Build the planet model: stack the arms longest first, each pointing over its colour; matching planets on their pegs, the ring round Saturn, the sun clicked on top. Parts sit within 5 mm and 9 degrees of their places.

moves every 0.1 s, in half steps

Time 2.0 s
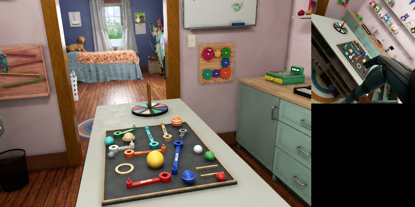C517 R386518408501600500595499533081t513490603i518589604m503590605e314478455

R504502502
B503501499
B512504496
B524507492
B537511487
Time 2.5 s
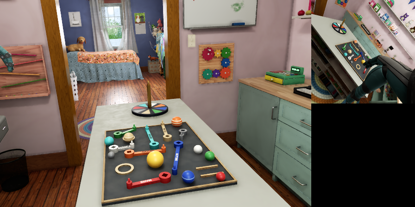C517 R391518411501600500595499531081t513490603i518589604m503590605e317478458

B548514483
B556516480
B562518479
B566519478
B568519477
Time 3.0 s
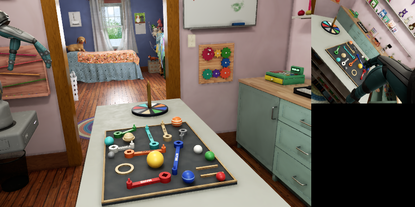C517 R413518422501600500597499524081t513490603i518589604m503590605e342478473

B567519477
B563518478
B557516481
B549513484
B537510487
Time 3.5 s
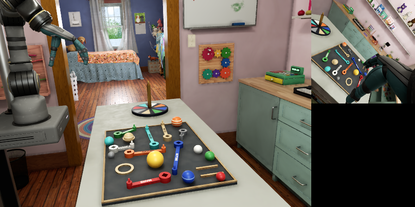C517 R436518430500600500598499518081t513490603i518589604m503590605e370478486

B524507491
B512504495
hold
hold
hold
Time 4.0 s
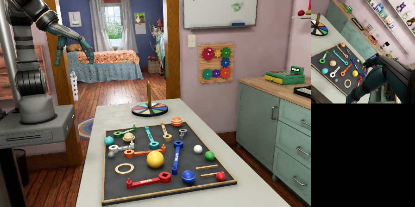C517 R439518431501600500599499516081t513490603i518589604m503590605e375478490

hold
hold
hold
R512510501t500501501i500499501m500498500
R526522504t500507501i500493501m500493500
R551542508502504500500t500511501i500488501m500488500
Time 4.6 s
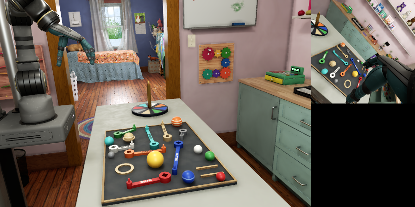C517 R440519432501600500599499516081t513492604i518586605m503587605e375478490

R575564512506508501500t500514501i500490500m500488500
R602586518512516501500t500512500i500494499m500488500
R620604522518522503500t500510500i500493499m500490500
R633614525522530502500t500505500i500497500m500495500
R637620527524534500500t500504500i500496500m500496500
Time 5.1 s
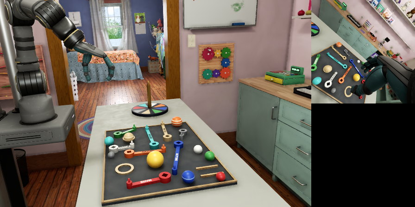C517 R458533435500600508600500507049t513509605i518572606m503570605e380478482

R639622527526536500500t500504500m500499500
R639622527526536498500t501520497i500487499m500493499
R639624527528538496500t500500499i500497500m500499500
R639624527528538494500t500495500
R639624527528538494500
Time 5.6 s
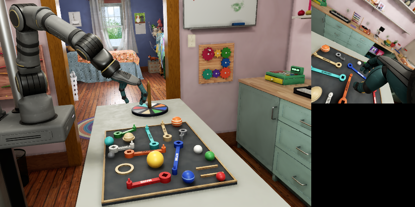C517 R483555440504597524599500484039t513515604i518566606m503567605e393484468

R639626527525538492500i500502500
R637626527523536492500
R633628525521532492500
R620620524517526493500
R604610520
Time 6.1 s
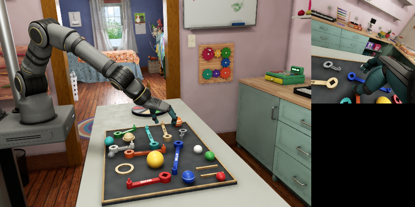C517 R505575445513592536594500465045t513510604i518568606m503568605e412499459

R575588514
R549566508502506498500
R528542502
R514524499
hold
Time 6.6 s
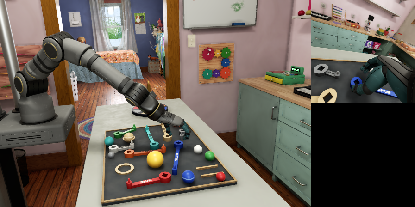C517 R517589448517591538591500459045t513510604i518568606m503568605e421509458

hold
hold
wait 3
R506506498
hold
hold
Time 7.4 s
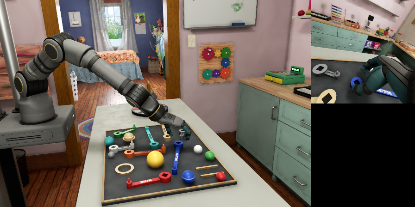C517 R517590448518591538591500459045t513510604i518568606m503568605e421510457

R504506498
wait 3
R504510498
R502518500
R502532500
R500542502
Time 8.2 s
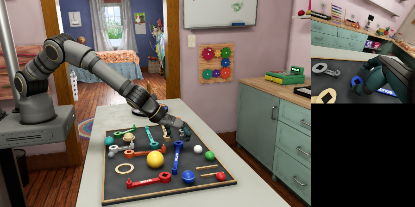C517 R517592448518591538591500459045t513510604i518568606m503568605e421511457

R500544500
R500538500
hold
hold
hold
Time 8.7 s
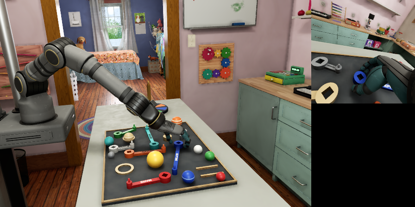C517 R517597448518591538591500459045t513510604i518568606m503568605e422514455

hold
hold
Rt500506500i500495500m500494500
Rt500512500i500489500m500489500
Rt500512500i500488500m500488500
Rt500511500i500487500m500488500
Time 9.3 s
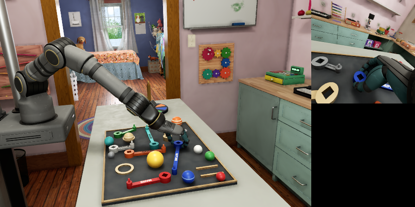C517 R517597448518591538591500459029t513517605i518559606m503559606e422514455

Rt500503499i500497499m500499499
Rt501513497i500494497m500498498
Rt502522494i499490496m500497497
Rt502523493i499487496m500494497
R504498500t502522493i499485496m500492498
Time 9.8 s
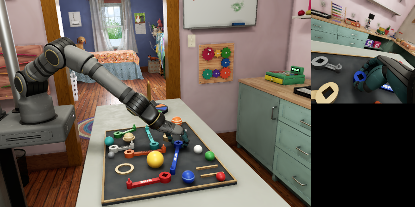C517 R517597448518591538591500459027t513519604i518559605m503559605e422514455

R502488500
R499472514500498500500
R493456537500496500500
R486444569500486500500
R476434604500474500500
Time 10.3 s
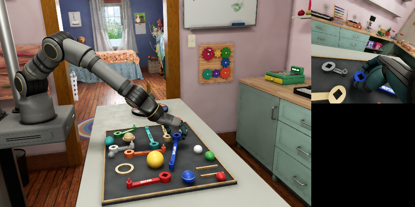C517 R516590454517591539592500462027t513519604i518559605m503559606e420509457

R471432631500458502500
R466432647500442502500
R465436655500430502500
R463440660500422502500
R463442662500420500500
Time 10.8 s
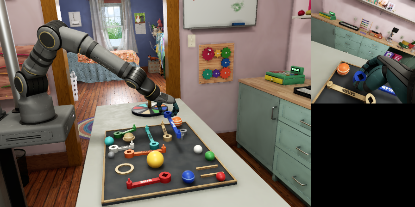C517 R509578482500591542600500499027t513519604i518559605m503559606e416499463

R463444664500418500500
R463444666502418500500
R463444666502418502500
R463446666502418502500t500521494m501491497
R463448666500418502500
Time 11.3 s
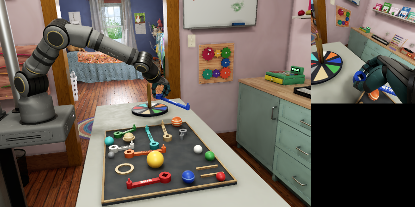C517 R501567513479591536587500550027t513519604i518559605m503559606e418498469

R461448666500420500500
R462450668500420500500
R461450666500428500500
R461454664502438502500
R464462651502456502500
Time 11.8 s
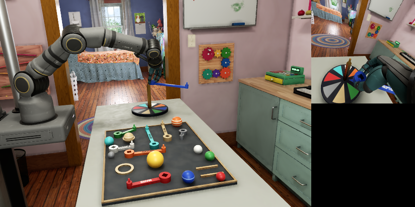C517 R493557544464591523554500584027t512519604i518558605m503559606e426504481

R469472631502472502500
R476486598500484500500
R485500563
R493508533
R499510514
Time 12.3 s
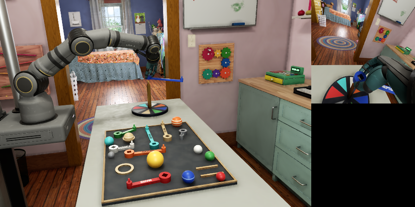C517 R489555560462591519546501589027t512519604i518558605m503559606e429507491

hold
hold
hold
hold
R502512498498500494500t502522494
R500524498495500490500
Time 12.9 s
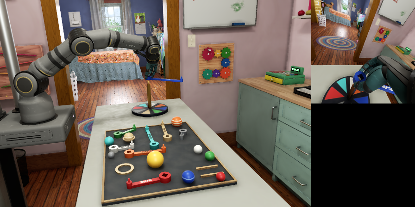C517 R489556561463591519546500589027t512519604i518558605m503558606e429507491

R498536498495500488500
R500542500
R500544500
R502544500
R502552498
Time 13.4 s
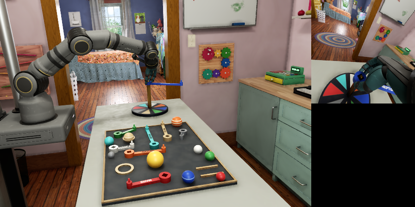C517 R489563561467593517546500589027t512519604i518558605m503558606e428506490

R504562498
R502582498
R502598498
R502610498
R502614498
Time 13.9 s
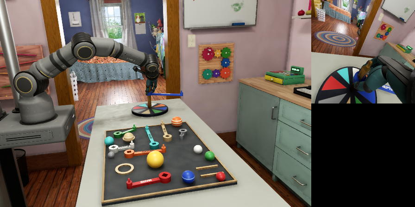C517 R489579561467593517546500589027t512519604i518558605m503558606e431511489

R502612498
R502602500
R502580500t503522493
R502558500
hold
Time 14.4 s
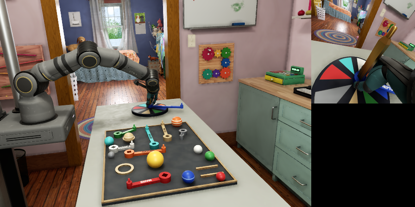C517 R489594561467593517546500589027t513519604i518558605m503558606e435519489

hold
hold
R502506498
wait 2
R502504498t502517496i499489497m501493498
Rt501506499i500496499m500498499
R502502500t500499500i500501500m500501500
Rt500499500i500501500m500501500
Rt500498500i500501500m500502500
R504500498t500498500i500502500m500502500
R512492495t500495500i500506500m500506500
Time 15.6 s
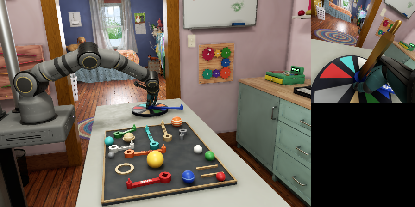C517 R489595561467593517546500589032t513516604i518561606m503561606e436520490

R521478486t500493500i500507500m500507500
R533460467t500495500
R545446442500504500500
R548442402500512500500
R545448364500522502500
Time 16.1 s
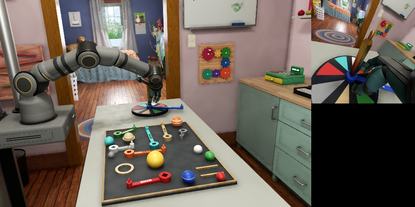C517 R494588554468593517547500588045t512510604i518568605m503568606e435519487

R533462337502534502500
R521476320502542504500
R511488314502548504500
R504498311502552504500
R500504311502554504500
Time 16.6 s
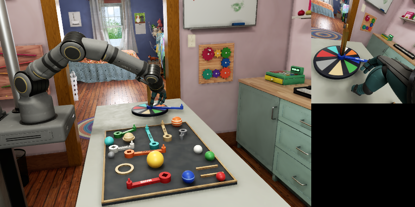C517 R498583526471592525566500575045t513510604i518568605m503568606e427509470

R497508312502554504500
R495510312502554504500
R493512312502552502500
R492514310502552502500
R493518312502552502500
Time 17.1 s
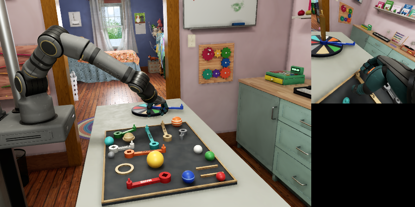C517 R497584488482591536589500545045t513510604i518568605m503568606e416504457

R493520314502548502500
R493522320502542502500
R494524336502530502500
R497526362
R498528402500510500500
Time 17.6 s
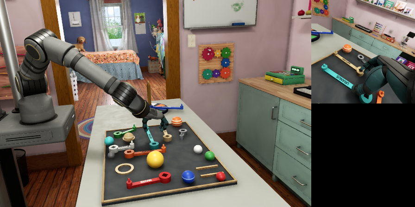C517 R495587456491591541598500522045t513510604i518568605m503568606e411508447

R499528438500504500500
R501522468
hold
hold
hold
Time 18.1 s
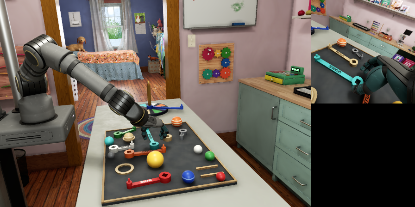C517 R495590449492591541598500520045t513510604i518568605m503568606e411511445

hold
R502510498
R502518498
R504532498
R504542498
R504544498
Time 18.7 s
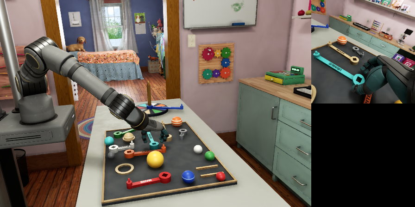C517 R495594449492591542598500520045t513510604i518568605m503568606e412513444

R504538498
hold
hold
hold
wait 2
Rt500507500i500494500m500494500
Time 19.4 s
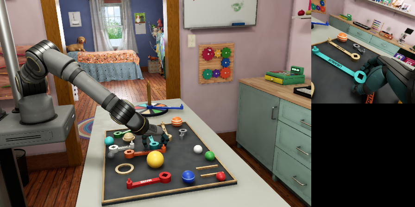C517 R495597448492591541598500520045t513510604i518568605m503568606e413516443

Rt500512500i500489500m500488500
Rt500512500i500488500m500487500
Rt500511500i500488500m500488500
Rt500504499i500497499m500499499
Rt501513496i499493497m501497497
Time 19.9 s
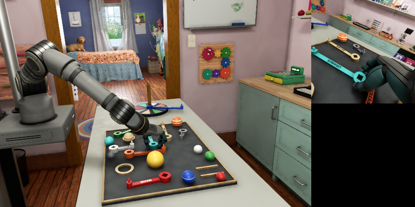C517 R495597448492591541598500520029t512516606i518558606m503558607e413515443

Rt502522493i499489496m501495497
Rt502523493i499487496m500493497
R502498500i499485496m500492498
R502488500
R501470514
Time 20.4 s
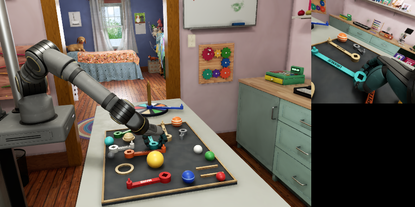C517 R495597449492591541598500520027t513519604i518558605m503559605e412515443

R501452538
R500438572500496500500
R497428609500492500500
R495424635500488500500
R492424651500486500500
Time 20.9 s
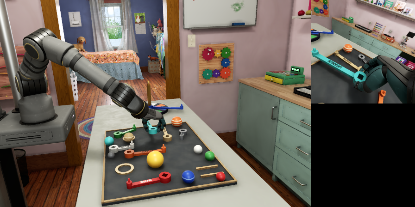C517 R494585462491591541597500523027t513519604i517558606m503559605e410505449

R491428659500482502500
R491432663502480502500
R492434665502480502500
R492434665502480500500
R492436665500480500500
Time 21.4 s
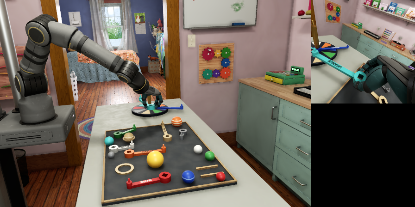C517 R492572492486591540594500534027t513519604i517558606m503559605e408494462

R492436667500480500500
R492438667500480500500
R492440669502480500500
R492440669502480500500
R492444671502480502500
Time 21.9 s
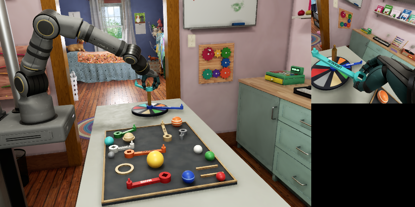C517 R491560524481591537589500546027t513519604i517558606m503559605e408489474

R492448669502482500500
R492456665502486500500
R492470649500490500500
R494488623
R495506589
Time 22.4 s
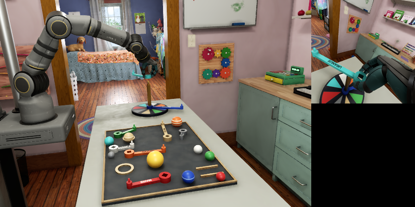C517 R489552554477591535584500554027t513519604i517558606m503559605e413490486

R498524552
R500526524502500500500
R503522508
hold
hold
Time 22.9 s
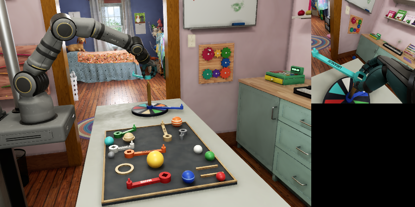C517 R488555560477591536584500554027t513519604i517558606m503559605e415492489

hold
hold
R504514498502500500500
R504526498504502502500
R504538498
R504542498504502502500
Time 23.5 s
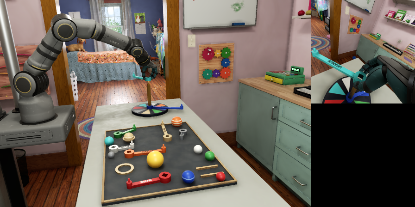C517 R489558560477590537584500554027t513519604i517558606m503559605e416493488

R504544498
R504542498
R502544498
R502550498
R502568498
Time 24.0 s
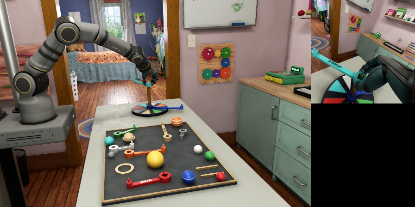C517 R489565560477590538585499553027t513519604i517558606m503559606e419495487

R502586498
R502600498
R502606498
R502602498
R502594498
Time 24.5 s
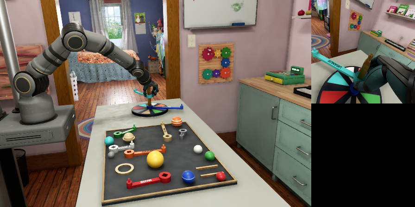C517 R489582560477590538585499553027t513519604i517558606m503559606e426503485

R502574498
R502552498
R502530498
hold
hold
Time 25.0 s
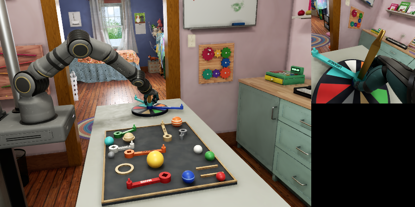C517 R489591560477590538585499553027t513519604i517558606m503559606e430508484

hold
Rt500516496i500488497m500494498
Rt500506499i500496499m500498499
R502502498t500499500i500501500m500501500
Rt500499500m500501500
Rt500498500i500502500m500502500
R504500498t500498500i500502500m500502500
R509496489t500495500i500506500m500506500
R516488477t500494500i500507500m500507500
